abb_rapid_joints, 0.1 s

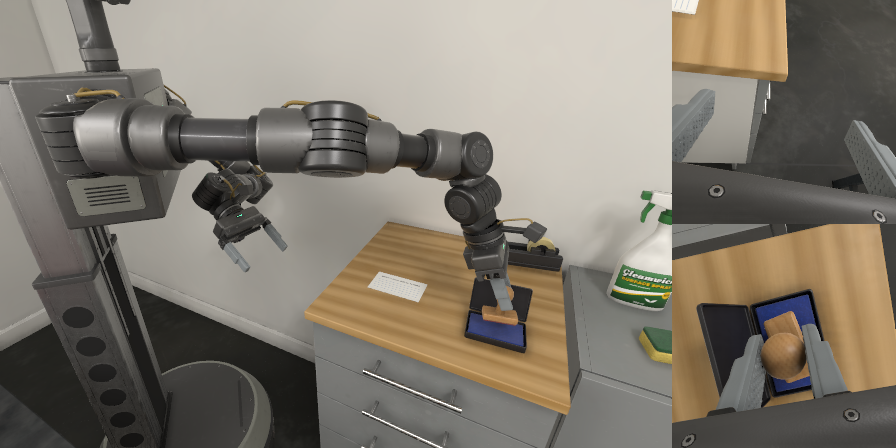R joints 91 26 -116 39 -62 -1 -29, 740 -466 92, 31 -29 -91, -68 -73 0, 30. L joints 43 3 -91 125 -11 -81 -114, 317 -169 97, 47 -67 -57, -81 -59 2, 106. Torso joints 742. Camera 283 -891 516, 25 86 -44, 96 -29 -2
T_ROB_R: MoveAbsJ [91.3,25.6,-115.8,39.1,-61.8,-1.5,-28.7], vmax, fine, tool0;
T_ROB_R: g_MoveTo 30.0;
T_ROB_L: MoveAbsJ [43.3,2.5,-91.4,125.2,-10.9,-80.5,-113.5], vmax, fine, tool0;
T_ROB_L: g_MoveTo 105.6;
Set_torso [742.4];

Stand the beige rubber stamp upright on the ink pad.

T_ROB_R: MoveAbsJ [90.8,25.4,-115.9,38.4,-61.4,-1.4,-28.9], vmax, fine, tool0;
T_ROB_R: g_MoveTo 17.8;
T_ROB_L: MoveAbsJ [43.2,2.5,-91.3,125.2,-11.0,-80.5,-113.6], vmax, fine, tool0;
